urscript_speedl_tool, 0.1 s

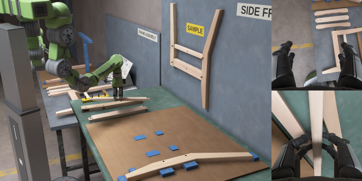R -136 739 1801, 0 100 1, 6 -1 100, 21, tips 18 -17 145, 18 19 146, -18 19 146, -18 -18 146. L -784 584 2338, -12 88 47, 97 0 24, 126, tips 18 74 147, 18 -74 147, -18 -74 147, -18 74 147. Base. Camera 1646, -1 36 93, 100 3 0

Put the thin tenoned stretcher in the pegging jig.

speedl(in_tool([-0.161, -0.187, -0.002, 0.00, 0.00, 0.55]), a=5) # right
rq_move(243) # right
set_thumb([0.000, 0.000, 0.000]) # right
set_index([0.000, 0.000, 0.000]) # right
set_middle([0.000, 0.000, 0.000]) # right
set_ring([0.000, 0.000, 0.000]) # right
speedl(in_tool([0.000, 0.000, 0.000, 0.00, 0.00, 0.00]), a=5) # left
rq_move(0) # left
set_thumb([0.000, 0.000, 0.000]) # left
set_index([0.000, 0.000, 0.000]) # left
set_middle([0.000, 0.000, 0.000]) # left
set_ring([0.000, 0.000, 0.000]) # left
set_base([0.000, 0.000, 0.00])
